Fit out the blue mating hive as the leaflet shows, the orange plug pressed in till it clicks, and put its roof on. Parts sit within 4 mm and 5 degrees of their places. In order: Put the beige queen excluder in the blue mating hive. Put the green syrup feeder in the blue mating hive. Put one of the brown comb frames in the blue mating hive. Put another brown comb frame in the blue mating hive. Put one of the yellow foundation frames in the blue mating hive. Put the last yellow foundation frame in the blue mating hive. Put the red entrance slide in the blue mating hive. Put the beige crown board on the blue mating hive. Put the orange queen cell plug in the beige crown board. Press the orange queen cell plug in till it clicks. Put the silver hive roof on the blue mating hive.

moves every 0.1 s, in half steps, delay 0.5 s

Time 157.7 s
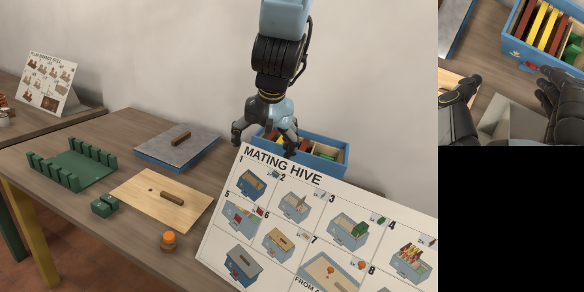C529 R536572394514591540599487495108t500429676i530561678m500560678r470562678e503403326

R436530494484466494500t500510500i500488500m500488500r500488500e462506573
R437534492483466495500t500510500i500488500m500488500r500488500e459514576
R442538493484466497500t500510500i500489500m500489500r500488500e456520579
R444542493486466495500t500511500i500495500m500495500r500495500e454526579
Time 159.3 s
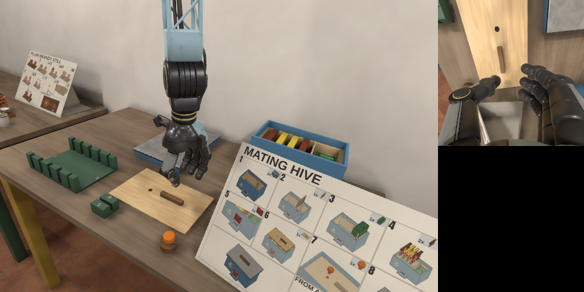C529 R484605387503600507551493586039t500467676i530529678m500529678r470529678e464422387

hold
hold
hold
hold
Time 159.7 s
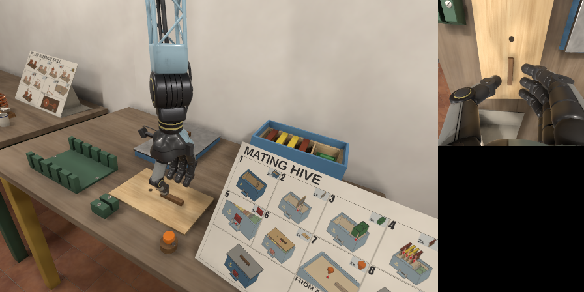C529 R480608387502600505546495588038t500468676i530529678m500529678r470529678e460425390

hold
R500522500t500503500i500496500m500497500r500496500
R500542500t500503499i500498499m500498499r500498499
R499544501t500511497i500494498m500494498r500494498e483550517
R499534501501498499500t500502500i500499500m500498500r500498500e480538517
R499528501t500504499i500498500m500499500r500498500e489534509
R500526500t500509497i500494499m500495499r500494499e492526506
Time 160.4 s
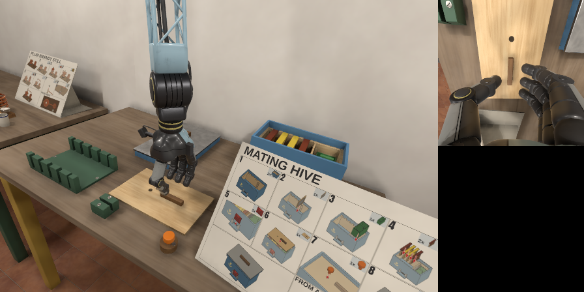C529 R480611386502600504546495588036t500469676i530528678m500528678r470528678e461427390

R501516501t500499500i500501500m500501500r500501500
Rt500496502i500502501m500501501r500502501
Rt500493503
Rm500501501
